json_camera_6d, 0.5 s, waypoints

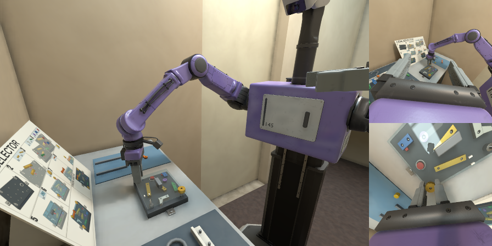R -173 198 648, 3 95 31, 9 30 -95, 24. L 233 -74 302, -89 -3 46, 45 -25 86, 94. Base. Camera 429, -2 -95 -31
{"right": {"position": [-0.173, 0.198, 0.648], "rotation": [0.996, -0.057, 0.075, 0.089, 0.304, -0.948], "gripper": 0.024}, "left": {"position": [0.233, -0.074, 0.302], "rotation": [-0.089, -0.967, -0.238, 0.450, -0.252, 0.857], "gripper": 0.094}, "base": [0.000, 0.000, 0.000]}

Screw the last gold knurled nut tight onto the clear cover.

{"right": {"position": [-0.176, 0.199, 0.647], "rotation": [0.480, 0.260, -0.838, -0.877, 0.169, -0.450], "gripper": 0.000}, "left": {"position": [0.232, -0.073, 0.301], "rotation": [-0.090, -0.967, -0.239, 0.451, -0.253, 0.856], "gripper": 0.094}, "base": [0.000, 0.000, 0.000]}
